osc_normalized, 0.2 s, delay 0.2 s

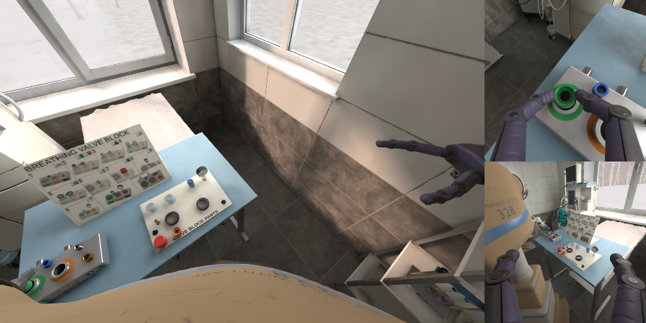R 300 -304 470, -1 98 -19, 99 -2 -12, 126, tips 0 -74 146, 0 74 147. L 45 698 95, 17 66 -73, 97 -26 0, 25, tips 0 21 146, 0 -21 146. Base. Camera 86 4 729, 62 4 -78, 7 -100 0

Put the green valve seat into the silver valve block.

[0.000, 0.000, 0.000, 0.000, 0.000, 0.000, -1.00, 0.000, 0.000, 0.000, 0.000, 0.000, 0.000, 0.004, 0.003, -0.030, 0.000, 0.000, 0.000, 0.83, 0.000, 0.000, 0.000, 0.000, 0.000, 0.000, 0.000, 0.000, 0.000]
